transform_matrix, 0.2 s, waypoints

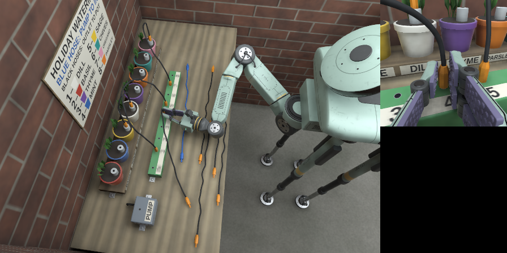R 795 33 73, 95 -28 -12, -28 -96 0, 14. Base. Camera 601 621 1131, 6 -45 -89, -99 -13 0
matrix: 0.113 -0.281 0.953 0.795 -0.029 -0.960 -0.280 0.033 0.993 0.004 -0.117 0.073; gripper: 0.014
base: 0.000 0.000 0.000

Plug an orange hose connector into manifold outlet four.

matrix: 0.151 -0.281 0.948 0.797 -0.038 -0.960 -0.279 0.033 0.988 0.006 -0.156 0.060; gripper: 0.000
